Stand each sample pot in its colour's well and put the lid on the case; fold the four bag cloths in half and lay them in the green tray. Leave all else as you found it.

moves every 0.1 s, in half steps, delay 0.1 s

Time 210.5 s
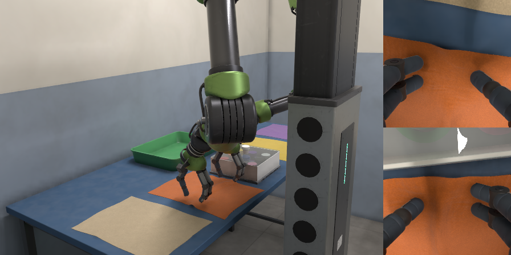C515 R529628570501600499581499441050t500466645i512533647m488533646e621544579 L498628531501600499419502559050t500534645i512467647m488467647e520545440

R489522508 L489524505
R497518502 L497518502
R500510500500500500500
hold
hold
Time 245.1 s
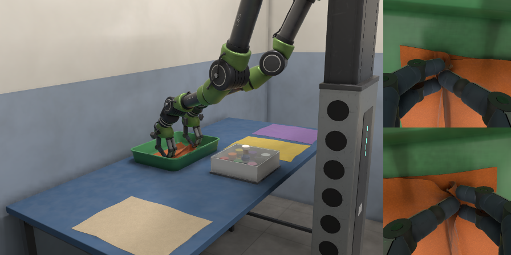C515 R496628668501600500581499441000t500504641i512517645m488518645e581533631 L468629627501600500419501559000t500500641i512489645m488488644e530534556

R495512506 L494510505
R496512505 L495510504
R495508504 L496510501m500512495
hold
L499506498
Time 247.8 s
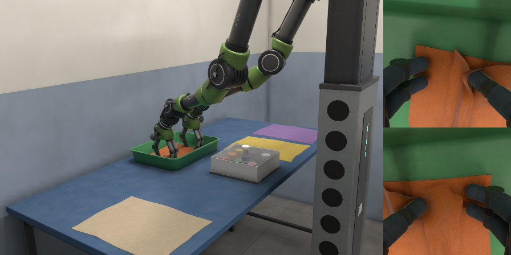C515 R497631668500600500581500441044t500467645i512528647m488528647e581533631 L468630626500600500419500559046t500535645i512472647m488472647e530534556

R508504494t500497501 L508504494t500501500
R510504493i500498500m500499500 L508504494t500499500
R510502493t500507499i500494499m500494499 L508504494t500497500
R510504493t500515497i500490498m500490498 L508504494t500496500
R510504493t500518496i500488497m500487497 L508504494t500495500
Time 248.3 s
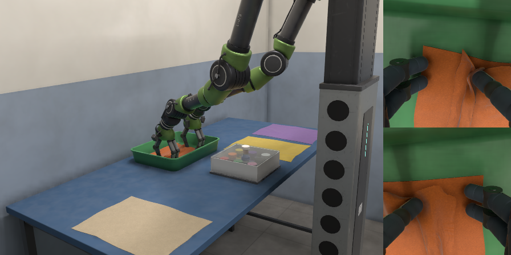C515 R498631667500600500581500441036t500470644i512523646m488524646e583534630 L470631625500600500419500559046t500535645i512472647m488472647e531535555

R508502494t500500501i500505501m500505501 L508504494t500495500
R507502492t500493503 L510504493t500496500
R507502492 L510504493t500497500
R510504493t500494502i500505501 L510504493t500497500
R510506493t500495501 L508504494
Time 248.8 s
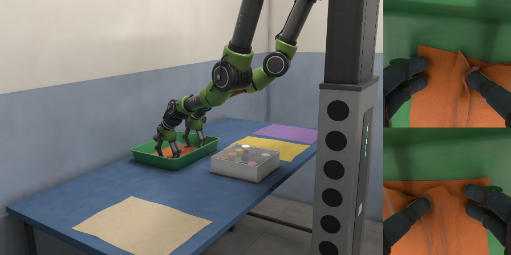C515 R500631666500600500581500441039t500472646i512527647m488528647e585535629 L472631624500600500419500559041t500530645i512472647m488472647e532536553

R510506493i500501500 L508504494
R508504494
hold
hold
hold
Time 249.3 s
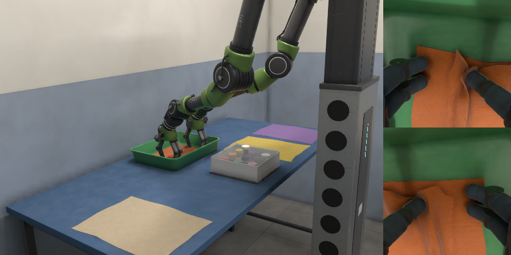C515 R501631665500600500581500441044t500468646i512528647m488528647e587536628 L472631624500600500419500559040t500529645i512472647m488472647e533536552

R502494499t500501500 L500492497t500500501
R500482500t500502500 L499478498
R497468502 L495466504t500501500
R491460504 L491460509
R485466506t500501500 L483466515
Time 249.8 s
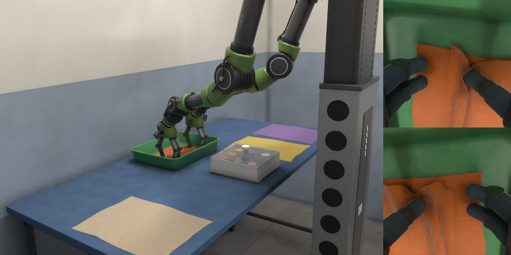C515 R500627665500600500581500441042t500469646i512528647m488529647e588536628 L472627624500600500419500559040t500529646i512472647m488472647e534537551

R478476506 L478476521
R476486508 L476486522498500501500
R478492506 L480492517
R486496505 L488496511
R496498501
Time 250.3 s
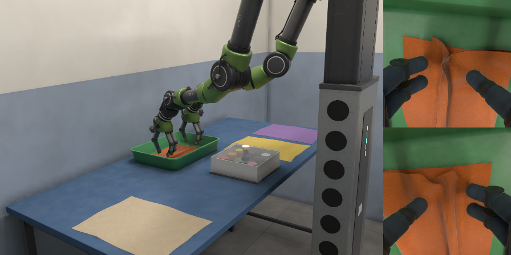C515 R495623667501600500581499441041t500470646i512528647m488529647e585535629 L467622628500600499419501559041t500529646i512472647m488472647e531535555

hold
L502500499
hold
R499502498t500505500i500495500m500496500 L500502500t500496500i500504500m500505500
R492508499500500503500t500506500m500495500 L498510507501498502500t500495500i500505500
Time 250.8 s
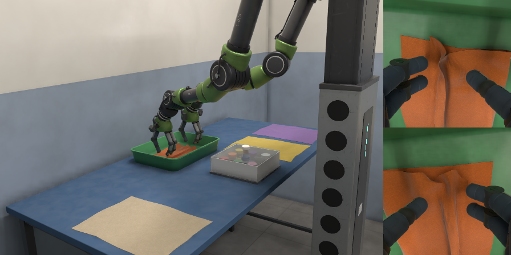C515 R495622667501600500581499441041t500470646i512528647m488528647e585535629 L467622628500600499419500559040t500529646i512472647m488472647e531535555

R484516499501500504500t500506500i500494500m500495500 L497518512504498502500t500495500i500505500m500505500
R483524497502500503500t500503499i500498500m500498500 L495526514i500502500
R488530497502500503500t500508498i500494499m500495499 L497530510502500503500t500492498i500506499m500506499
R493530498t500501500i500499500m500498500 L499530506t500497499i500502499m500502499
R499528498 L501528502t500501500i500501500m500501500
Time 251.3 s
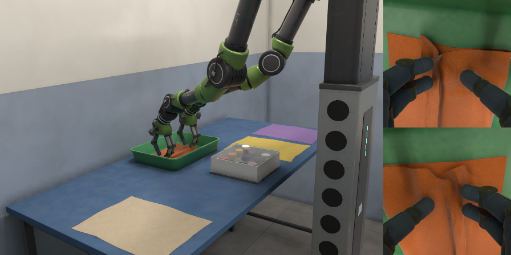C515 R492627667498600501581502441024t500480645i512520646m488522646e580533630 L466627631498600501419498559024t500520644i512479646m488480646e528533559

R502520499 Lt500503501m500498501
L502510499
Lm500499500
L502502499
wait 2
R502502499 L502504499
R502504499
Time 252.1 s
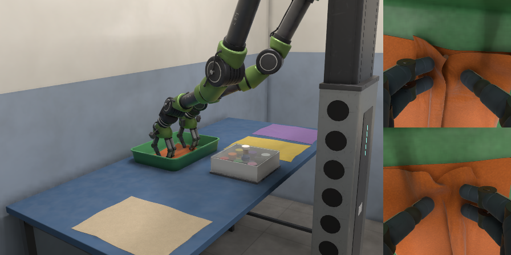C515 R492630667498600501581502441027t500477646i512521647m488522647e579532631 L466630631498600501419498559028t500523645i512478646m488478647e527532560

L502506499
hold
R502502499 L500506500
R502504499 L500506500
L502506499
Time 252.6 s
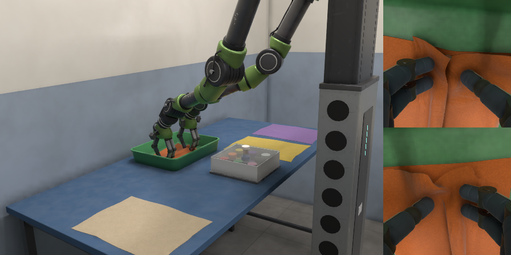C515 R492630666498600501581502441027t500477646i512521647m488522647e578532631 L466630631498600501419498559028t500523645i512478646m488478647e527532561

L502506499
hold
hold
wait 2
R502502499t500492500i500508500m500508500 L503504498t500509500i500490500m500490500
R505504496t500484500i500517500m500516500 L506506495t500517500i500478500m500479500
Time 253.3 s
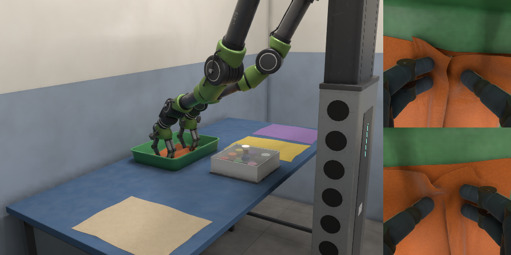C515 R492630666498600501581502441028t500477646i512522647m488522647e578532631 L466631631498600501419498559028t500523645i512478646m488478646e526532561

R506504495t500479500i500521500m500521500 L508506494t500520500i500471499m500471499
R508506494 L510504490i500473499m500473499
R508506494i500511500 L510506490i500480498m500480498
R510504493i500508500 L510506490t500504500i500488499
R510504493i500507500m500503500 L510506493t500499500i500496500m500496500
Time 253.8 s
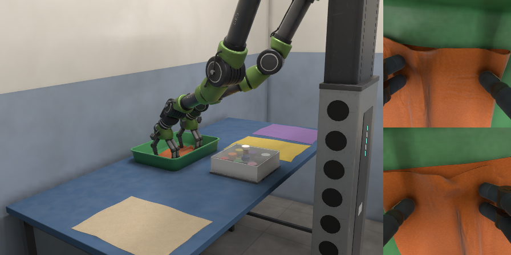C515 R493631666498600501581502441070t500455646i512542647m488542647e579532631 L467631630498600501419498559080t500544645i512447645m488446645e528532560

R510504493 L510504493t500494500i500508502m500508502
R510506493m500502500 L510506493t500487499i500516502m500515502
R510506493 L510506493t500482497i500520501m500520501
R510506493i500502500 L510506493i500517500m500517500
R508506494 L508506494t500512501i500502500m500502500
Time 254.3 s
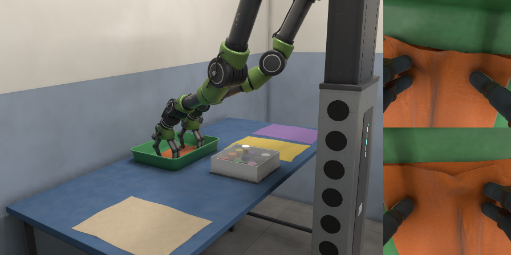C515 R495631664498600501581502441073t500455646i512546646m488545647e582534630 L469631629499600500419499559050t500527643i512461646m488460646e529534558

R508506494i500501500 L508506494i500495500m500496500
R510506493 L510506493i500492501m500493501
R510506493i500500501 Li500493501m500494501
Ri500500501m500501500 L507506492i500494501m500495501
L505506494t500501500m500496500
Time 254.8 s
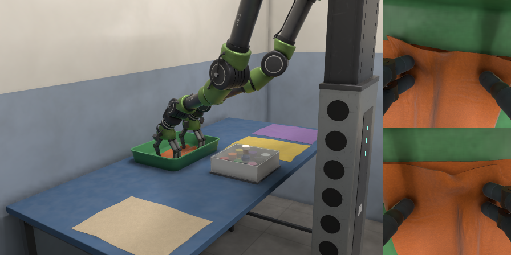C515 R496631663498600501581502441072t500455646i512545647m488544646e583534629 L470631628498600501419498559071t500544646i512456647m488456647e531534557

Li500496500m500496500
R503506498i500501500 Lm500497500
Lm500498500
R503496498 L505498496m500499500
R504480499m500500501 L504482495
R507458502 L502458496502500499500i500499500m500500501
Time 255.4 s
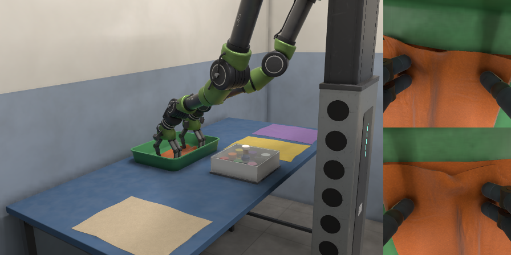C515 R497631663499600500581501441072t500455646i512544646m488544646e584535629 L470631628499600501419499559074t500545646i512454646m488454647e531535556

R506436505500500500500i500499500m500499500 L501434494i500502500m500502500
R509422506 L501422494i500503500
R509416506499500498500 L501418494499502498500
R509422506 L500422497m500501500
R506430505 L501430494
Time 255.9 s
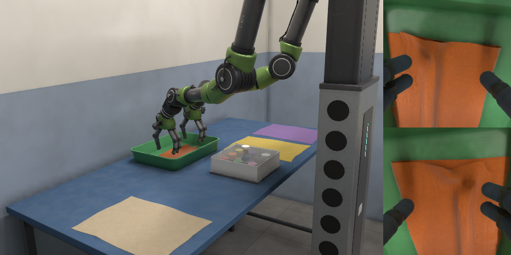C515 R498617664499600501581501441072t500455646i512544647m488544647e591537627 L470617627499600501419498559072t500545646i512455647m488455647e535537550

R505442504 L500442497
R505454504 L500454497
R506470501499500498500 L502470496499500498500
R503486500
L502496499
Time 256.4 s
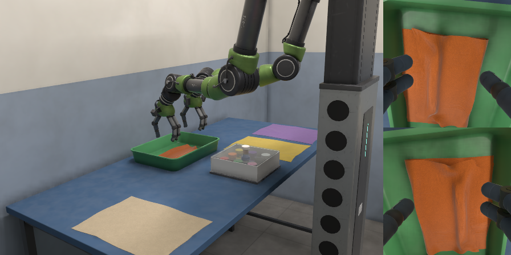C515 R499605665499600500581501441072t500455646i512544647m488544647e594538626 L470605626500600501419499559072t500545646i512456647m488456647e537538547

hold
hold
hold
R516500488500502500500t500508500i500492500m500492500 L511500492500502500500t500492500i500508500m500508500
R531498475500506500500t500511500i500488500m500488500 L523500484t500488500i500512500m500512500
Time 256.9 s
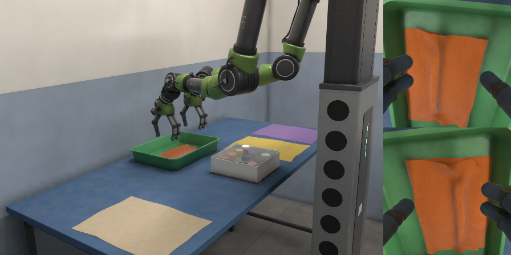C515 R499604665500600500580500441069t500456646i512543647m488542647e594538626 L471604626500600500420500559069t500543646i512457647m488457647e537538547

R552498460502510499500t500512500i500488500m500488500 L537498473500504500500t500488500i500512500m500512500
R568496448502514499500t500512500i500488500m500488500 L549496465501506502500t500488500i500512500m500512500
R581496438500516500500t500512500i500488500m500488500 L561496455500508500500t500489500i500512500m500512500
R589496432500516500500t500504499i500497500m500497500 L569494452500510500500t500496499i500503499m500503499
R591496431500516500500t500512496i500491498m500491498 L574494449500510500500t500489497i500509498m500509498
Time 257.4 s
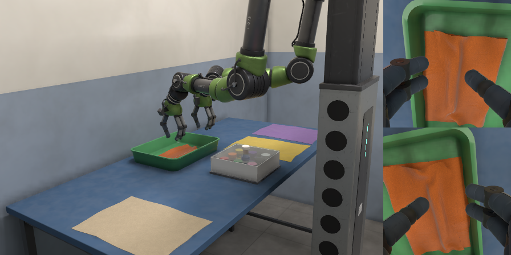C515 R512603656500600500575500434036t500473646i512526647m488526647e606540621 L480603619500600500422500563036t500526646i512474647m488474647e543540540

R591496431500518500500t500503499i500498499m500498499 L573496447500510500500t500498500i500501500m500502500
R591496431500518500500t500509498i500493498m500492498 L573496447500510500500t500491498i500507499m500508499
R593496430499518498500t500498502i500499501m500500501 L573496447500510500500t500502501i500501501m500501501
R593496430499518498500t500502500i500498500m500497500 L574496446499510498500t500496499i500503499m500503499
R591496431499518498500t500496501i500501501m500502501 L573496447499510498500t500504502i500499501m500498501
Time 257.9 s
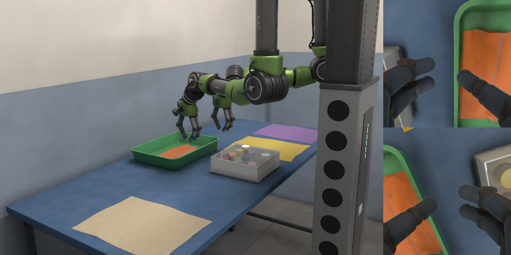C515 R534601639500600500565501424024t500480645i512521646m488521646e631540616 L497601607500600501428499569024t500520644i512479646m488479646e556541521

R591496431499518498500t500497501 L571496448500510500500
R589496432499518498500 L567496453500508500500t500503501
R585496436500516500500 L560496456500508500500
R578498441500514500500 L553496461499506498500
R567498449499512498500 L547498466499506498500
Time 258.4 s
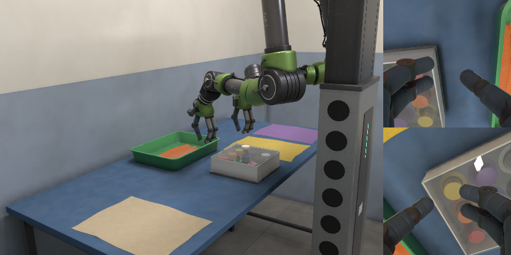C515 R553600624499600501554501416028t500477646i512521646m488522646e647536623 L512600596500600500432499573028t500523645i512478647m488478647e562538507

R557498456499512498500 L542500472
R544500465499510498500 L531500478500504500500
R533500474 L523500484500504500500
R518502484499504498500 L513500491
L506502495
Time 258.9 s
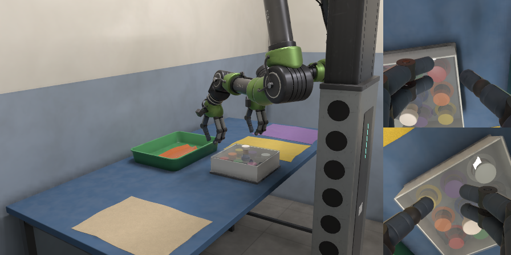C515 R562599617500600501549501413028t500477646i512521646m488522646e651533631 L518599592500600500435500576028t500523645i512478647m488478647e564536500

hold
hold
hold
B500505503
B500512507
B499521512
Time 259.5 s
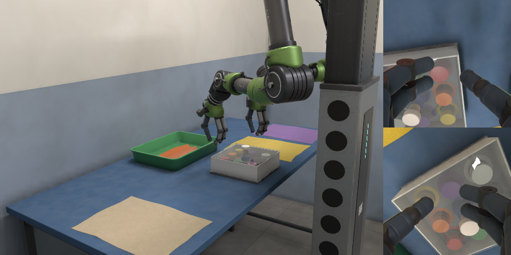C515 R562600616500600500548500413028t500477646i512521646m488522646e650534630 L518599591500600500434500575028t500523645i512478647m488478647e564536499

B499530517
B498539522
B498545527
B498551530
B497556533
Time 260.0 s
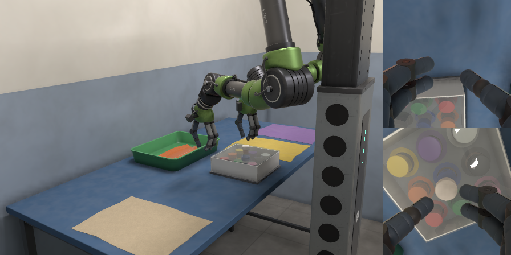C515 R547600595500600500556500417028t500477646i512521646m488522646e631534615 L505599566500600500428500570028t500523645i512478647m488478647e557536476

B496560536
B496563537
B497565538
B497565539
B496564539
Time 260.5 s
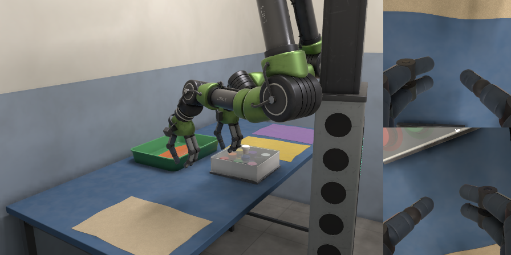C515 R527600562500600500566500425028t500477646i512521646m488522646e610534594 L489599528500600500420500560028t500523645i512478647m488478647e553536448

B496563537
B497560535
B497556533
B497551530
B498544526
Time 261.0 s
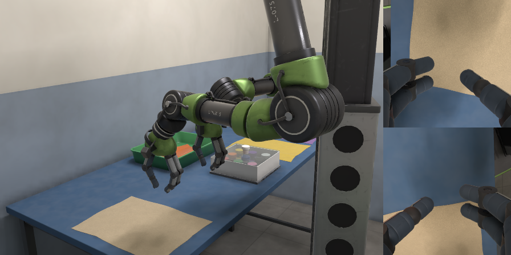C515 R509600519500600501576500435028t500477646i512521646m488522646e585534561 L476600479500600500412500547028t500523645i512478647m488478647e552536407

B499537522
B499529518
B499521513
B500512507
hold
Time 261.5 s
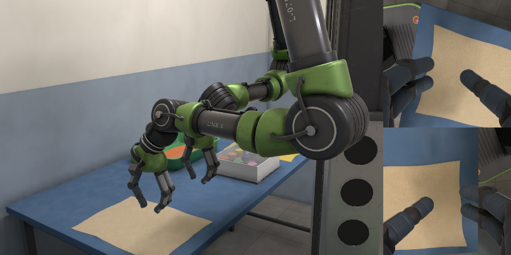C515 R503600499500600501580500441028t500477646i512521646m488522646e577534549 L473600458500600500409500541028t500523645i512478647m488478647e553536394

hold
R501518504 L501516506
R500534502 L500532502
R500554500 L502554500
R498568500 L502570500
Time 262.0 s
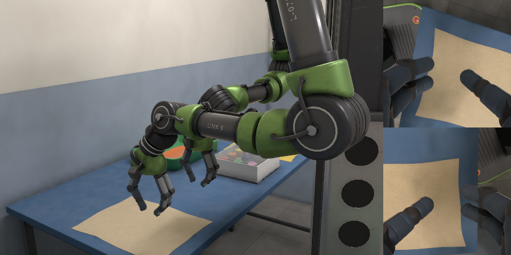C515 R503603499500600500581500441028t500477646i512521646m488522646e577534548 L473603457500600500409500541028t500523645i512478647m488478647e553536393

R498578502 L501580504
R499582504 L501582506
R499582504 L501582506
R500578502 L503578504
R500570500 L502570502
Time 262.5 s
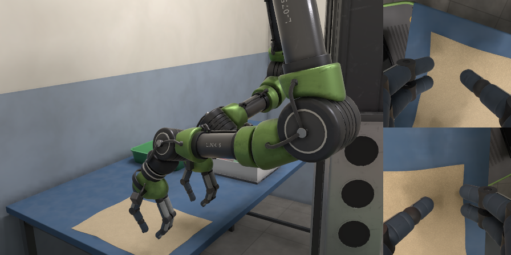C515 R502618499500600500581500441028t500477646i512521646m488522646e575535545 L473618458500600500409500541028t500523645i512478647m488478647e550537395

R500560500498500500500 L500560502
R500548502 L502548500
R500536502 L500536500
R500522500 L500522500
hold
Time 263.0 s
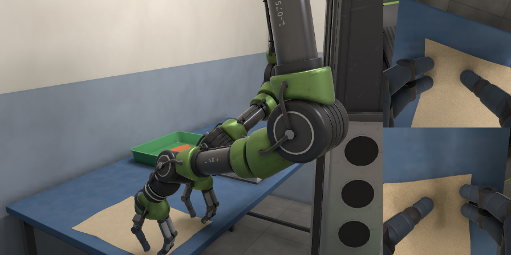C515 R502630500500600500581500441028t500477646i512521646m488522646e572536542 L473630458500600500409500541028t500523645i512478647m488478647e547538398

hold
hold
L502502500
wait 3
R500502498
hold
hold
R500502500
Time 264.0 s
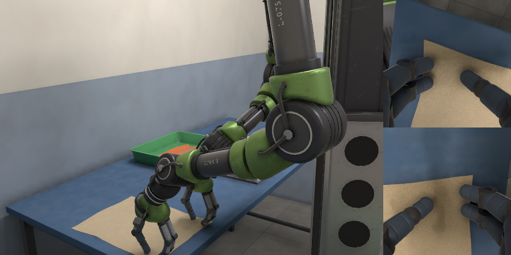C515 R502632499500600500581500441028t500477646i512521646m488522646e571537542 L473631458500600500409500541028t500523645i512478647m488478647e546538398

hold
L500504500
R500504500 L500506500
R500506500 L500508500
R500508500 L500508500
R500508500 L500508500
R500508500 L500510500
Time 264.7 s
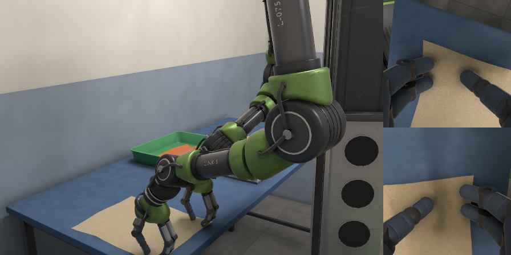C515 R502632499500600500581500441028t500477645i512522646m488522646e571537542 L473632458500600500409500541028t500523645i512478647m488478647e546538399

hold
R500508500
hold
Ri500501501
Lm500501500
Rm500500501
Rt500505500i500496500m500496500 L502508500t500496500i500505500m500505500
L502506500
R500506500t500505500i500496500m500495500
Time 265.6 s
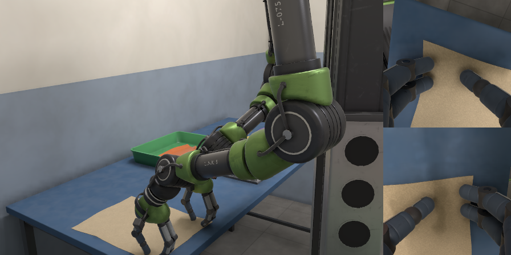C515 R502632499500600500581499441023t500480645i512520646m488521646e571537542 L474632458500600500409500541025t500521645i512479647m488479647e546538399

Rt500505500i500496500 Lt500495500i500505500m500505500
Rt500505500i500495500m500495500 Lt500495500i500505500m500505500
Rt500505500i500500501m500495500 Lt500495500i500505500m500505500
Rt500505500m500494500 Lt500495500i500501500m500506500
Rt500505500m500499500 Lt500495500m500501499
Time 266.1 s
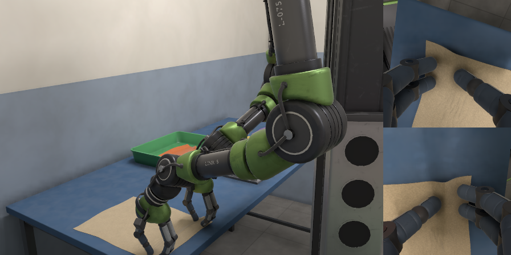C515 R502632499501600499581499441016t500486646i512519647m488519647e571537542 L474632458500600500409500541017t500515645i512481647m488481647e546538398

Rt500505500m500499499 L496506501t500495500m500501499
R498506502t500506500 Lt500495500
Rt500506499i500500499 L498506500500500500500t500494500
Rt500507500 Lt500494499
Rt500506499 Lt500493499i500502499
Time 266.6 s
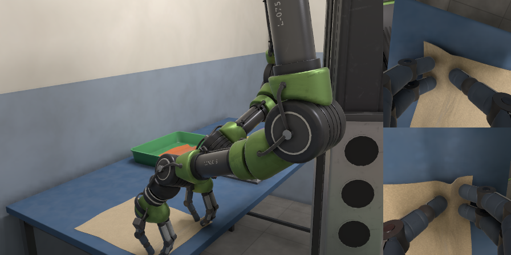C515 R502632499500600499581499441010t500493646i512521647m488519647e571537542 L473632459500600500409500541012t500509646i512479647m488482647e546539399

Rt500502499i500499500 Lt500494497i500506498m500504499
Rt500510495i500492498m500492498 Lt500486493i500513496m500512497
R502506500t500518490i500485495m500485495 L504508497t500479487i500518493m500518493
R502506500t500522486i500481493m500481493 Lt500481488i500517493m500517493
R500506500i500484494 L500506500t500485491i500515494
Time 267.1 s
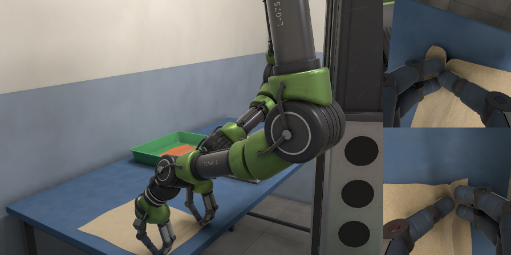C515 R502632499500600500581500441000t500500643i512515645m488516646e571537542 L474632458500600500409500541000t500498641i512487645m488487645e546538399

hold
Rt500517489 Lt500489493
Rt500517490 L500508500
R500508500
hold
hold
R500506502
L500506498
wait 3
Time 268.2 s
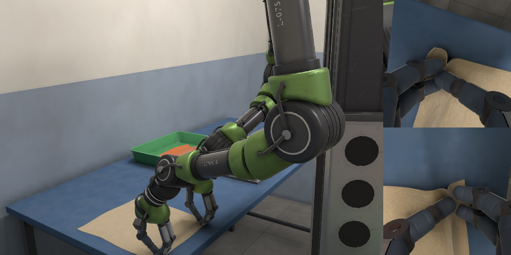C515 R502632499500600499581499441000t500501642i512514645m488516646e571537542 L473632458500600500409500541000t500496640i512488645m488488645e546539399

hold
R500508500 L500508500
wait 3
R498492502502500502500 L498494500
R495478505 L494478503502498502500
R493462505503500504500 L491462506503498504500t500488493
R493452507503502504500 L489452508503498504500
R493446505503502504500 L491446508503498504500
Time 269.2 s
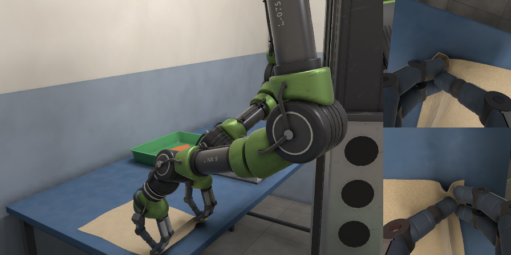C515 R501627500499600501581501441000t500502642i512514645m488515646e573536543 L472627459499600501408499540000t500495639i512489644m488490644e547538398

R491446506503500504500 L489444508503498504500m500512495
R491448506505500503500 L489448508503496504500
R491452506505500503500 L489452506503496504500
R493460505 L493460505i500513494
R497470505 L494470503
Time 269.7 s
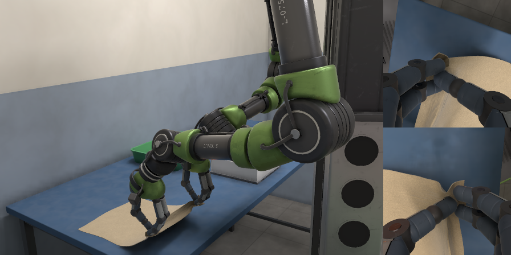C515 R499615501496600503580505441000t500502642i512514645m488515646e575535545 L470615461496600503408495538000t500495639i512489644m488491644e549537396

R498484502500500502500 L496484503
hold
hold
hold
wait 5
R493488503502498502500 L494488501503498504500
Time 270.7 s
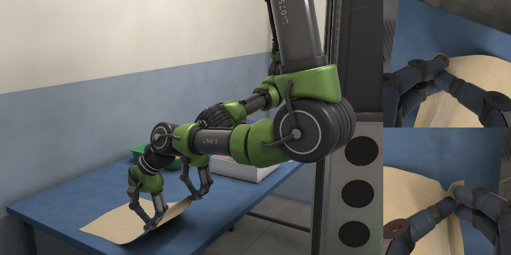C515 R499613502495600503580506441000t500502642i512514645m488515646e576535546 L469613461496600503408495538000t500495640i512489644m488491644e549537396

R483472509503498504500 L487474507
R472454516505496505500 L480456510505496507500
R465442517505496507500 L474446513505496507500
R461436520506494509500 L472440514506494509500
R461434520506494509500 L470438516506494509500
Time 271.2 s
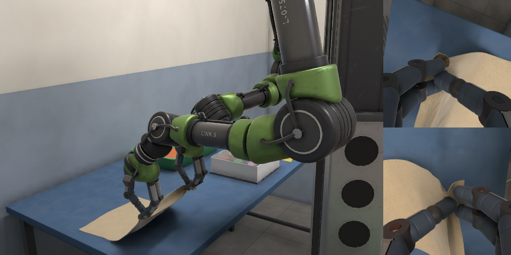C515 R493603505491599506582511443000t500502642i512514645m488515646e578534544 L465603463491599506407490535000t500495640i512489644m488491644e549537396

R461434520506494509500 L470436516506494509500
R461434520506494509500 L472436516506494509500
R459434518506494509500 L472436516506494509500
R459434518506494509500 L472436514506494509500
R456436517506492509500 L470436512504496509500
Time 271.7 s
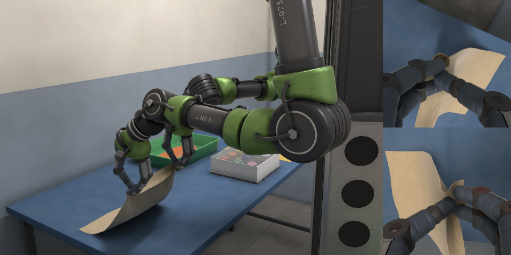C515 R485589509485599509583517447000t500502642i512514645m488515646e580534541 L459590467485598510406483531000t500495640i512490644m488491644e548538397

R456438515506490511500 L469436508504496509500
R453438511506488511500 L469436506504496509500
R453438509506488511500 L470436502502494510500t500488493
R451438508506488509500 L469436500502494510500
R451438508506488509500 L469436498502496512500m500513494
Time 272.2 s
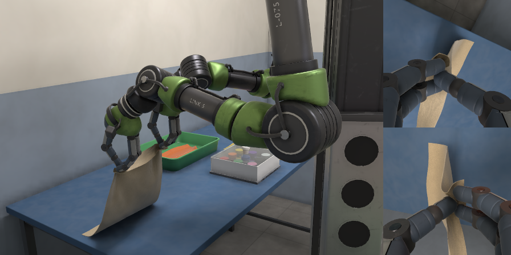C515 R473573512477597512586526456000t500502642i512514645m488515646e578536536 L451574468477597512407474526000t500495640i512489644m488491644e544539401

R450438506504488509500 L469436498502496512500
R450438506504488511500 L469436496502496512500
R450438506504486511500 L471436496502494510500
R450440504504486509500 L472436491500494510500
R449440500504484509500 L473436489500494510500
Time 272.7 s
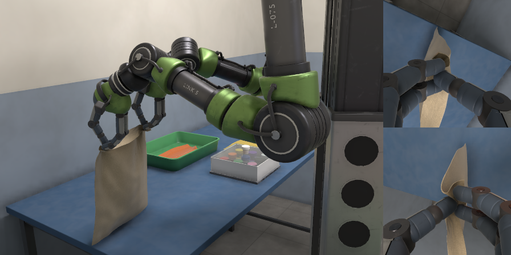C515 R462559513469594512588534466000t500502642i512514645m488515646e571539530 L444560467468594512409466522000t500495640i512489644m488491644e541540404

R450442495504482509500 L473436487498494513500
R450440493504482509500 L473436485498494513500
R448442494502482510500 L473440485498494511500
R444446497502484510500 L467444490498494509500
R443450499502486508500 L462452493497494507500
